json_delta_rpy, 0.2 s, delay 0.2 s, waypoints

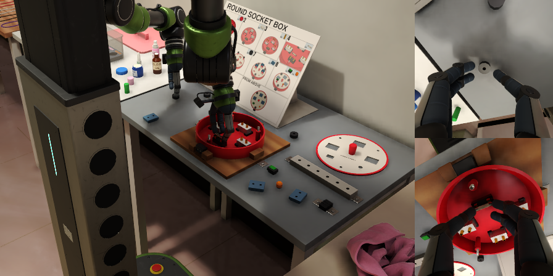R 319 -4 55, 1 5 -100, 29 95 5, 27, tips 0 -23 145, 12 23 147, -12 19 146. L 393 324 39, 3 6 -100, -49 -87 -7, 33, tips 0 26 146, 12 -24 147, -12 -24 147. Base. Camera -493 -922 836, 53 65 -55, 77 -63 1

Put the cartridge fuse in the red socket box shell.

{"right": {"position": {"x": -0.1, "y": 0.0, "z": 0.0}, "grip": 0.28, "thumb": {"thumb_x": 0.0, "thumb_y": -3.0, "thumb_z": 0.0}, "index": {"index_x": 0.0, "index_y": 3.0, "index_z": 0.0}, "middle": {"middle_x": 0.0, "middle_y": 6.1, "middle_z": 0.0}}, "left": {"position": {"x": 0.1, "y": -0.4, "z": 0.1}, "thumb": {"thumb_x": 0.0, "thumb_y": 0.1, "thumb_z": 0.0}, "index": {"index_x": 0.0, "index_y": -0.1, "index_z": -0.1}, "middle": {"middle_x": 0.0, "middle_y": 0.5, "middle_z": -0.1}}, "base": {"forward": 0.5, "left": -0.4, "turn_left": 0.0}}
